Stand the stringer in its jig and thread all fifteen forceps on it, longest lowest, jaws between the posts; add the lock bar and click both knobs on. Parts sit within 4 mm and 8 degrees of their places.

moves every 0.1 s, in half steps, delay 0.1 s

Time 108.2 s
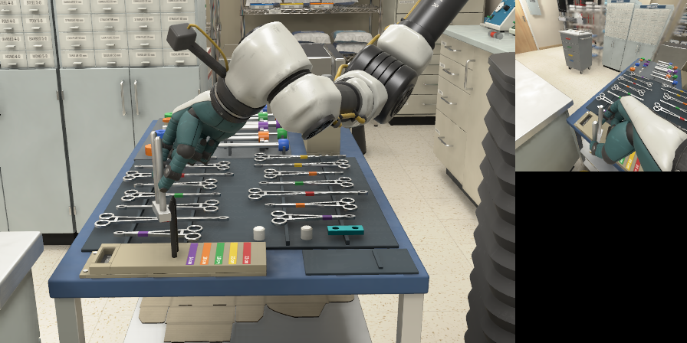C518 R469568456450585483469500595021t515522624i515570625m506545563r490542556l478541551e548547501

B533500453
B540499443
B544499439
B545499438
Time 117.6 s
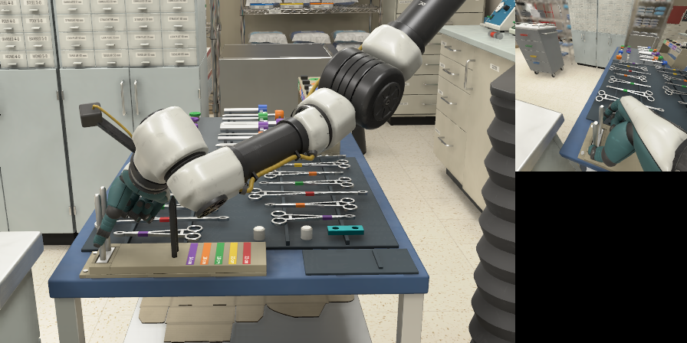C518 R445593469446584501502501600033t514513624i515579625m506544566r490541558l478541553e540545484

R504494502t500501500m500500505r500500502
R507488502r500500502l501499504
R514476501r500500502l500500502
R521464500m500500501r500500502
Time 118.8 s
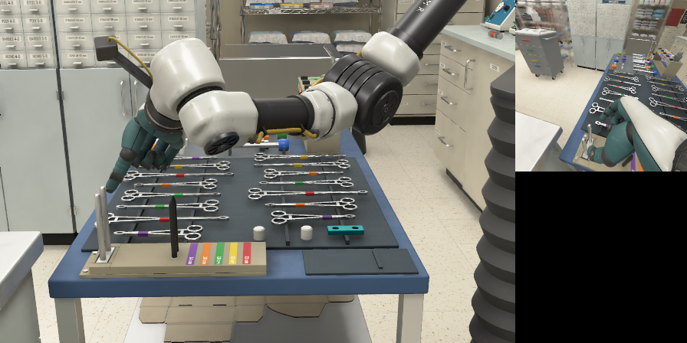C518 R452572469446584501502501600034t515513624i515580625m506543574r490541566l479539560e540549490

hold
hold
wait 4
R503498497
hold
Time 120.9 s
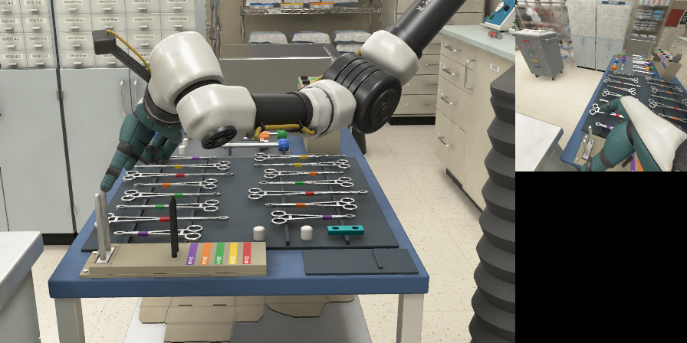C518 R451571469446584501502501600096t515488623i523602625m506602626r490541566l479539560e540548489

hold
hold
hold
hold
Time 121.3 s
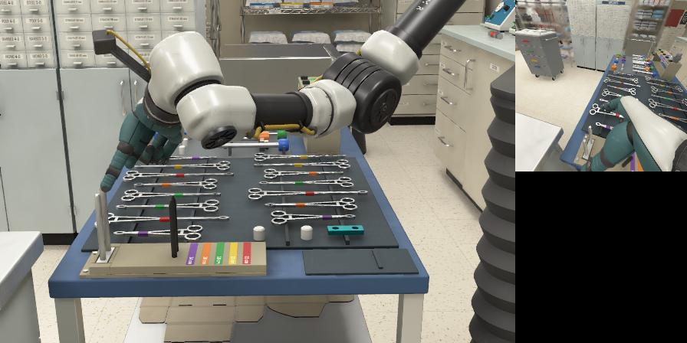C518 R452571469446584501502501600096t515488623i524605625m506606625r490541566l479539560e540548489

hold
R504496502500498497500t500512502i500492501m500493500
R503496503502494493500t500517502i500487501m500488500
R501498507503482482500t500515501m500488500
R502502512504470468500t500511500m500488500
R501506517505454454500t500510500i500493499m500488500
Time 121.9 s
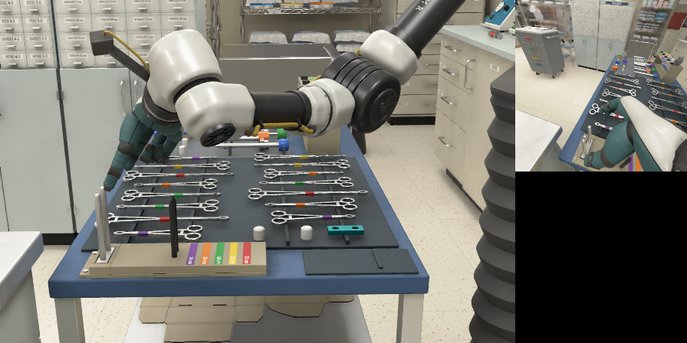C518 R452571470450587500498499600076t515503625i524592627m506596625r490541566l479539560e539548490

R502508521506444445500t500513500i500490500m500488500
R505508525506438442500t500512500i500489500m500488500
R511510525503436442500t500510500i500489500m500488500
R513510525502432443500t500509500i500489500m500488500
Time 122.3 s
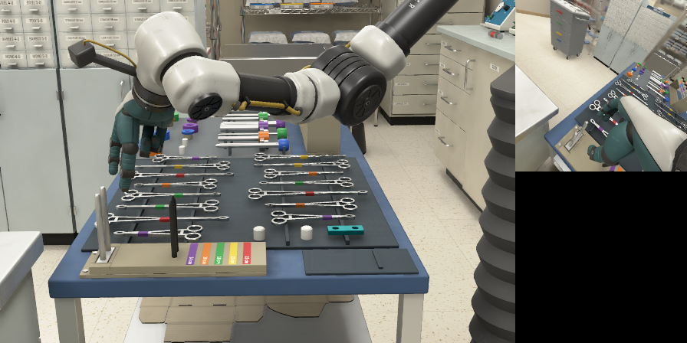C518 R452573472477597492471501596054t515514625i524584626m506583625r490541566l479539560e535546497

R515512527499430446500t500508500i500488500m500489500
R516514528496428449500t500503500i500494500m500495500
R517514530491426452500i500497500m500499500
R519514531488424455500t500506498i500496499m500497499r500500499l500500499
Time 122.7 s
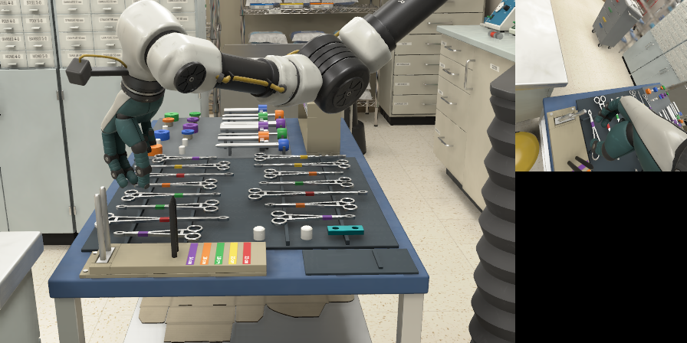C518 R456577478521598493432520571028t515525625i524569626m506568625r490541566l479539560e530543507

R520514533486422459500t500501500i500498500m500499500r500499500l501500500
R520516533482422463500t500506499i500496499m500497499r500500499l500500499
R519516531479422468500t501509498i499495499m500495499r500500497l500500497
R517516533477420473500t500499500i500499500m500500501r500500501l500500501
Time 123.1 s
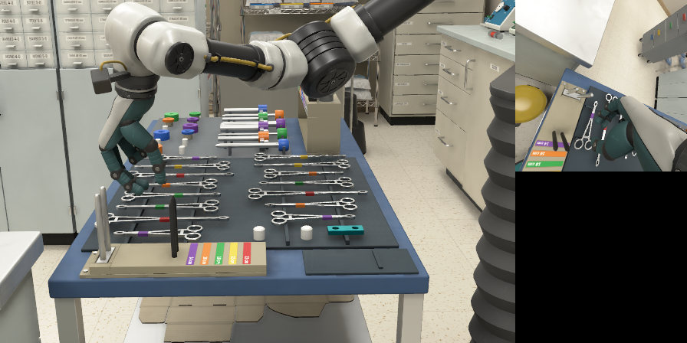C518 R460580484548588503416545530024t515528624i524567625m506566625r490540566l479539559e527539518

R516516531473420478500t500496501i500502501m500502501r500500501l500500501
R511516532470420483500
R509514529467420489500i500501500m500501500
R505514527465420493500
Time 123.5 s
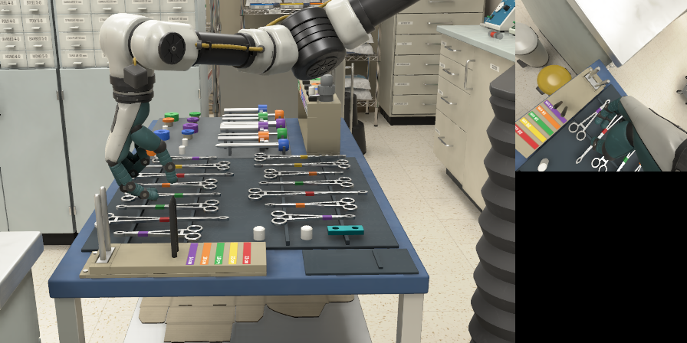C518 R463583490556581517422559478023t515528624i524566626m506566626r490540566l478539559e525534530

R501514526463420500500
R497516524461422507500
R492514522459424514500
R489512517459428519500
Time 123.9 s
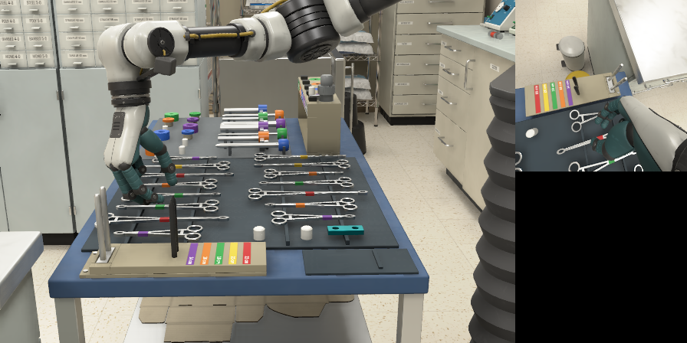C518 R462587495546585525447549431024t515527625i524566625m506566626r490540566l478539559e524528537

R485512513458430525500
R481514508459434529500
R478514505462440532500
R479512502465450533500
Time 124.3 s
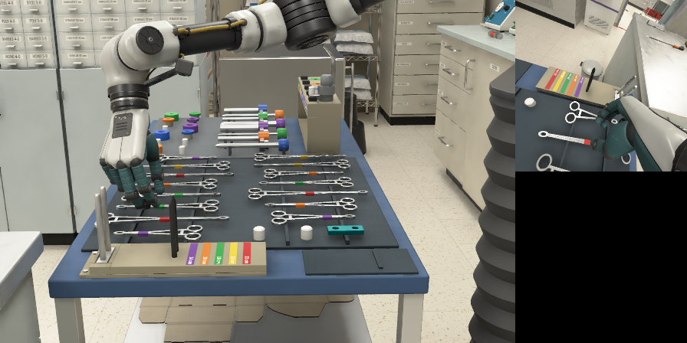C518 R458590498523596517480522404024t515527625i524566625m506566626r490540566l478539559e523525541

R483508501472460529500
R490504501481474521500
R496500498490484513500
R502498499
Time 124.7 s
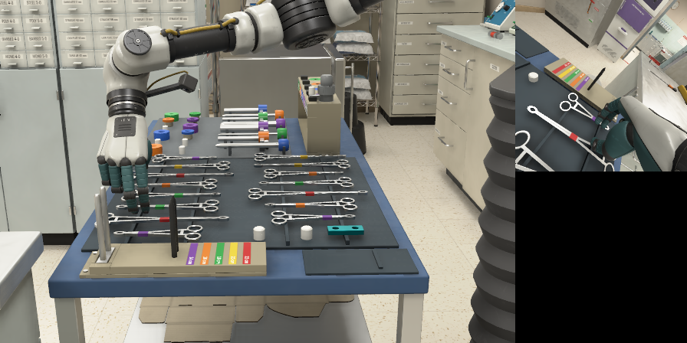C518 R453593498503600502505502400024t515527625i524566625m506566626r490540566l478539559e523524541

hold
R506496500500500500500
hold
hold
B499499500
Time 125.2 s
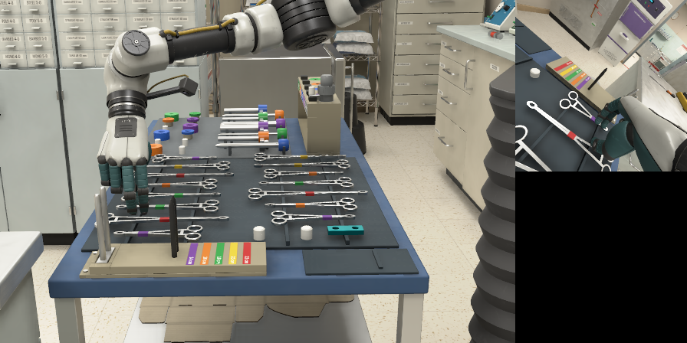C518 R453593498500600500508500400024t515527625i524566625m506566626r490540566l478539559e523525540

B495497500
B488494500
B481490500
B476487499
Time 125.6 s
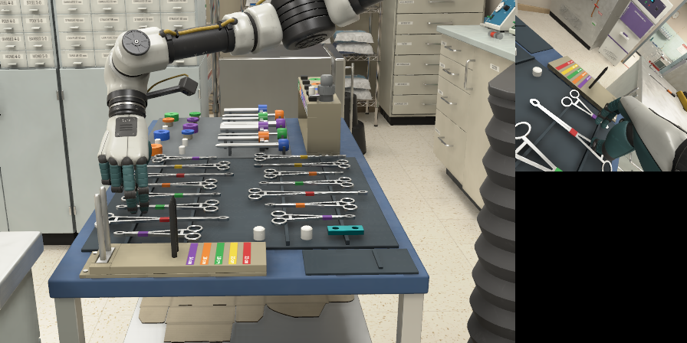C518 R453594499500600501508501400024t515527625i524566625m506566626r490540566l478539559e523525543

B471484499
B466482499
B462480499
B460478499
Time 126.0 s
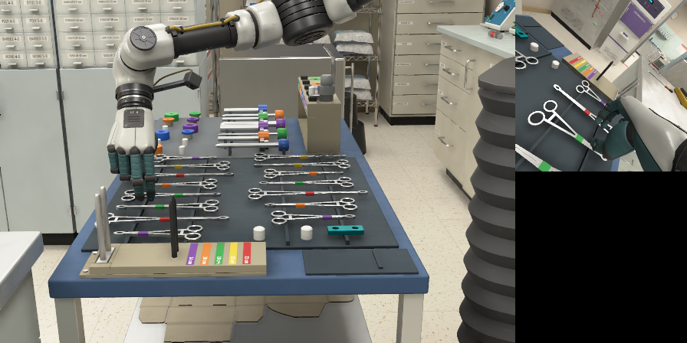C518 R453593513500600500508500400024t515527625i524566625m506566626r490540566l478539559e523524556

B458477499
B458477499
B458477499
B459478499
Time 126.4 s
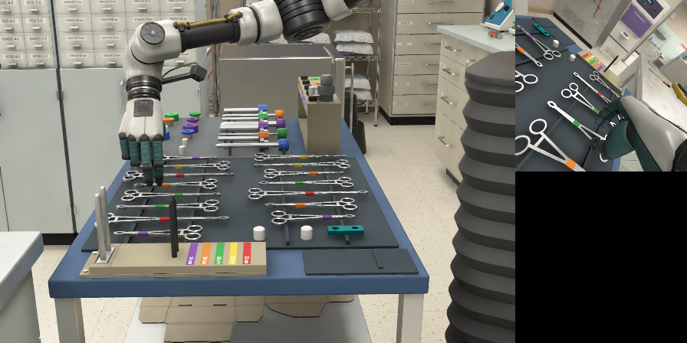C518 R454593536500600500507500400024t515527625i524566625m506566626r490540566l478539559e524525575

B461479499
B464481499
B468483500
B473485500
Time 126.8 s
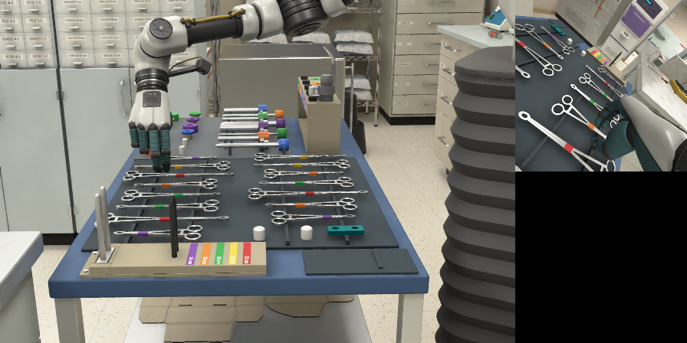C518 R455593554500600500507500400024t515527625i524566625m506566626r490540566l478539559e525524594

B479488500
B484491499
B491496500
hold
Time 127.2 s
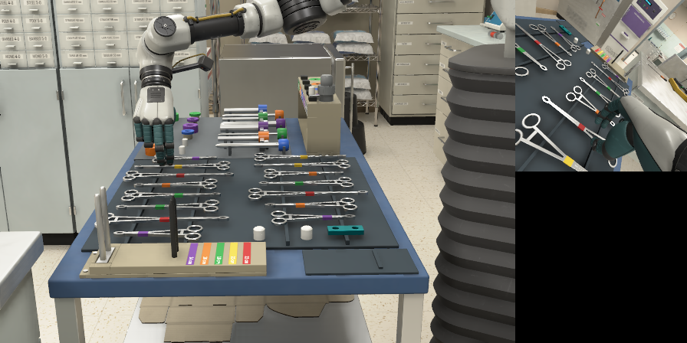C518 R455593564500600500507500400024t515527625i524566625m506566626r490540566l478539559e525524605

hold
hold
hold
hold
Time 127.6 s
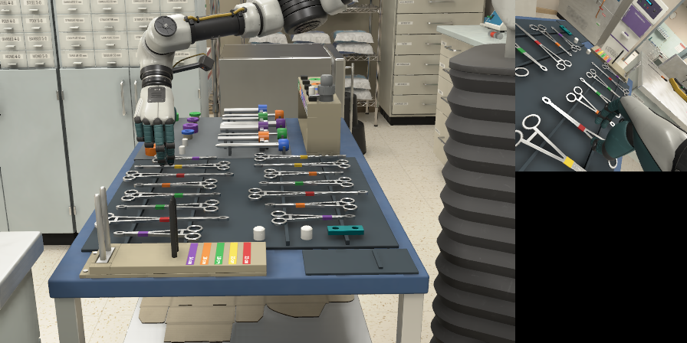C518 R455593563500600500507500400024t515527625i524566625m506566626r490540566l478539559e525524605

hold
hold
hold
hold
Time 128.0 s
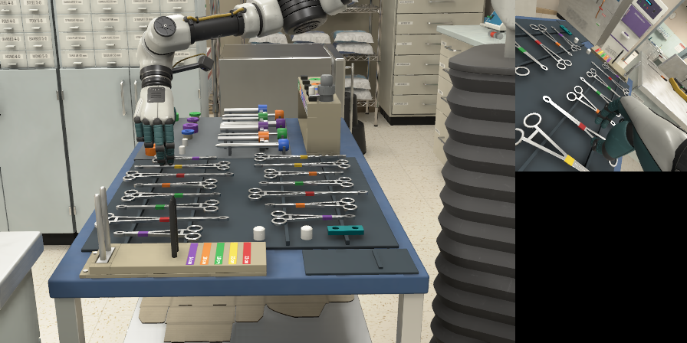C518 R455593563500600500507500400024t515527625i524566625m506566626r490540566l478539559e525525605

hold
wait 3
R504500499
R503506497
R502520499
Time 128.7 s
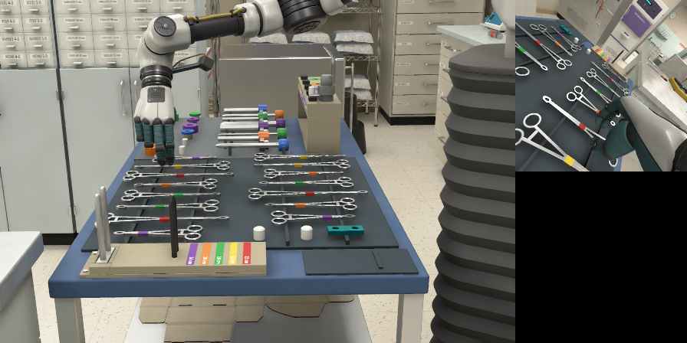C518 R455594563500600500507500400024t515527625i524566625m506566626r490540566l478539559e525525605

R500530497500498500500
R503534497
R505530496
R506518498
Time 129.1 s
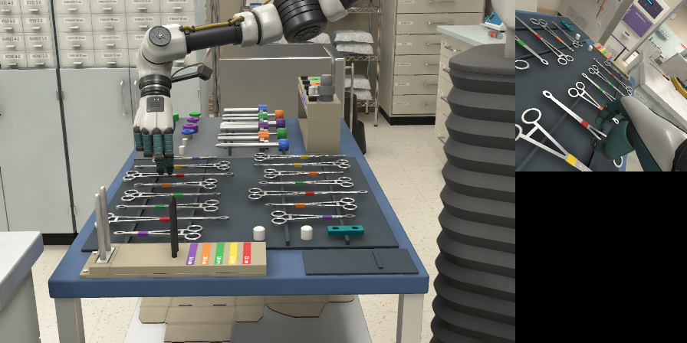C518 R454599563501600500508500400024t515527625i524566625m506566626r490540566l478539559e525528598

R507508499
R506498500
hold
hold
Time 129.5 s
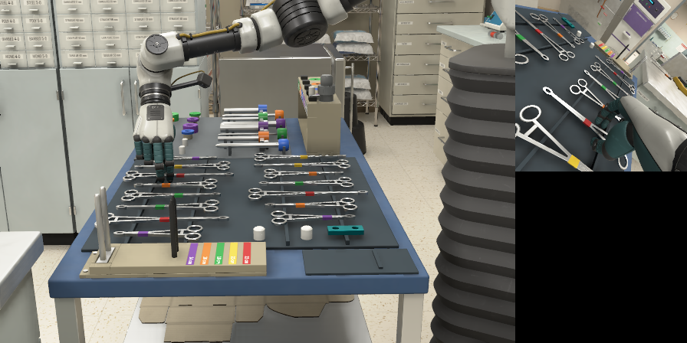C518 R454602563501600500508500400024t515527625i524566625m506566626r490540566l478539559e525529595

hold
hold
hold
R510494499
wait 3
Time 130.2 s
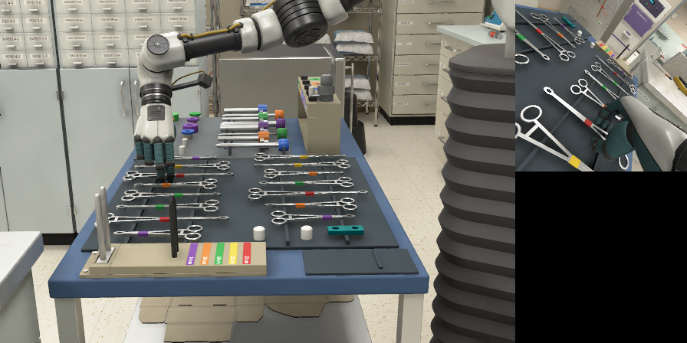C518 R455602563500600500508500400024t515527625i524566625m506566626r490540566l478539559e525529596

hold
Rt500506500i500495500m500494500
hold
Rt500506500i500495500m500494500
Rt500505500i500495500m500494500
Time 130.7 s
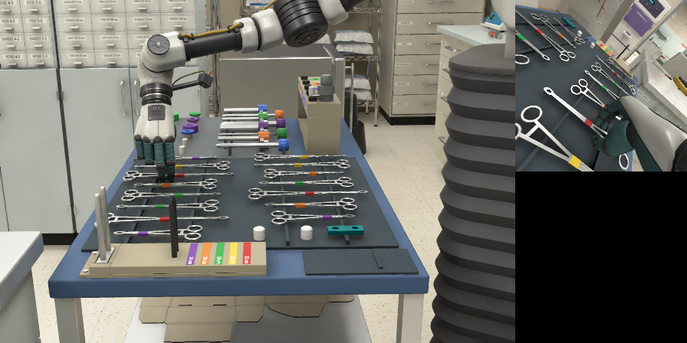C518 R455602563501600500508500400014t515532625i524562625m506561626r490540566l478539559e525529596

Rt500505500i500495500m500494500
Rt500501500i500495500m500499500
Rt500504499i500499500m500497499
Rt501511496i499497498m499495497r500500499l501500499
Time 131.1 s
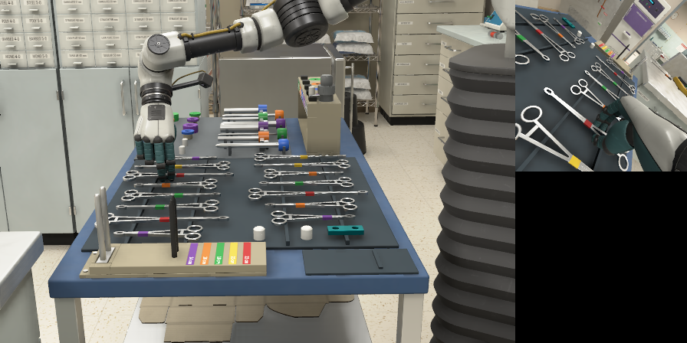C518 R455602563500600500508500400010t515533625i524558626m507558626r490540566l478539559e525529596

Rt501517494i499495497m499492496r500500497l501500497
Rt501518494i499493497m499491496
R506492498t501516494r500500497
R507488499r500500497l501500498
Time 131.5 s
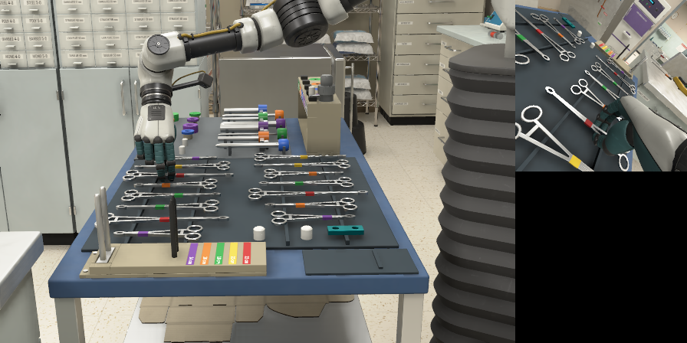C518 R455602563501600500508500400008t516535624i524558625m506558626r490540563l479539557e525529596

R506476498m500491496l501501498
R509460495r500500497l500500498
R512438480500498500500r500500497l500500498
R520420459500496500500
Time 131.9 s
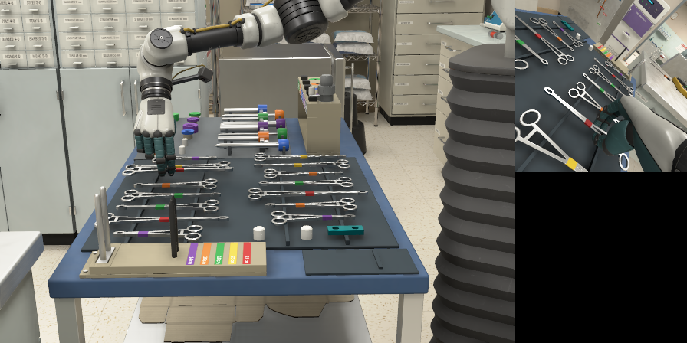C518 R455598562500600500508500400008t516536624i524558625m507558626r491540560l479540554e525528600

R530408436500494500500r500501498l500501498
R537404417498492501500
R537408411498492501500
R532418418500492500500r499501499l500501499
